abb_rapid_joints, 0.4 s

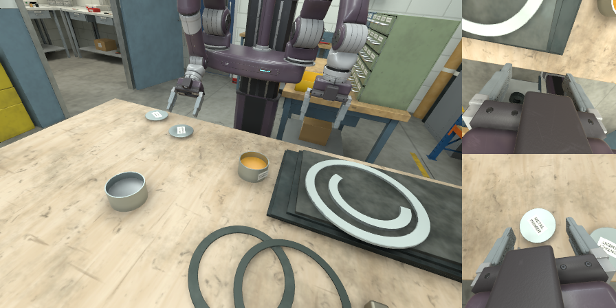R joints 0 26 55 120 -4 -71 -3, 398 -171 74, 76 7 -64, 10 -99 1, 94. L joints 21 19 22 111 0 28 -21, 379 307 151, 0 0 -100, 0 -100 0, 94. Torso joints 827. Camera 1042 234 434, -77 -23 -59, -35 93 8
T_ROB_R: MoveAbsJ [-0.1,26.1,55.1,120.1,-4.4,-71.4,-2.6], vmax, fine, tool0;
T_ROB_R: g_MoveTo 94.0;
T_ROB_L: MoveAbsJ [20.5,18.8,22.2,110.9,0.5,28.2,-20.9], vmax, fine, tool0;
T_ROB_L: g_MoveTo 94.0;
Set_torso [826.6];

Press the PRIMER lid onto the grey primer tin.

T_ROB_R: MoveAbsJ [-2.5,31.3,56.6,114.6,-1.9,-72.7,-1.5], vmax, fine, tool0;
